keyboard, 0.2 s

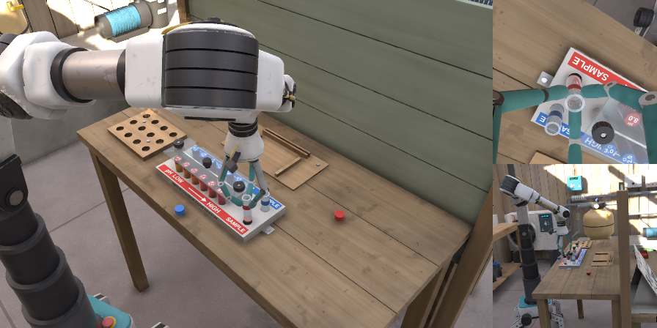R -25 720 735, 0 100 0, -68 0 74, 16, tips 0 -15 198, 12 7 199, -12 7 199. Base. Camera 814, -2 64 77, 100 4 0

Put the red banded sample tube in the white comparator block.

> f1 i1 x15
